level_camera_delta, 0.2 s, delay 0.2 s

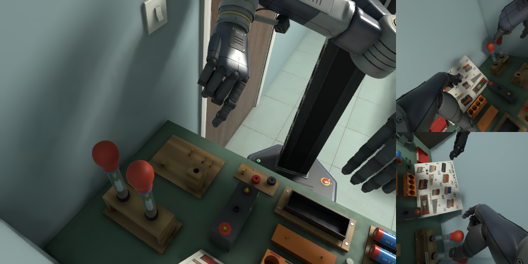R 28 350 366, -44 86 -24, 17 -18 -97, 55, tips 15 -1 125, 15 95 126, 6 43 74, -10 40 66, -22 39 59. L 273 341 248, -16 99 3, 80 11 60, 96, tips 15 12 123, 21 -106 124, 4 -106 125, -13 -107 122, -28 -104 102. Base. Camera 1524, 1 76 65, 100 -1 0

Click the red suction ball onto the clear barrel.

done
